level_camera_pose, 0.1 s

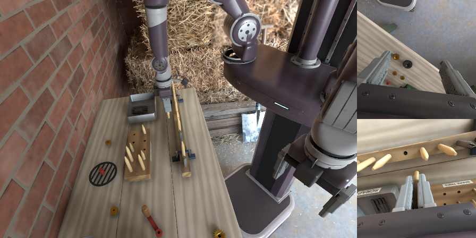R -95 540 681, 0 100 -1, 11 -1 -99, 12. L 226 409 206, 0 100 0, 56 0 -83, 94. Base. Camera 684, -6 67 74, 100 9 0
R476635420500600499511499401012 L556602302500600500556500417094 B500500500

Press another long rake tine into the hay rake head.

R483638426501600500511500401000
